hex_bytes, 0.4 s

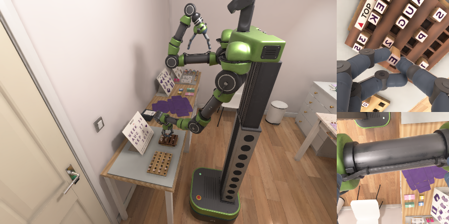R 209 244 1183, 0 100 0, -98 0 22, 126, tips 0 -75 146, 12 74 147, -12 74 147. L -41 945 1032, -5 100 -1, 97 5 25, 0, tips 0 12 145, 12 -11 145, -12 10 129. Base. Camera 1831, -2 56 83, 100 3 0

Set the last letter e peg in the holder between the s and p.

7F780180180080080000080080080080080080080080080091693A8227F87FF7EAFF6800800800800800800800800800800800800
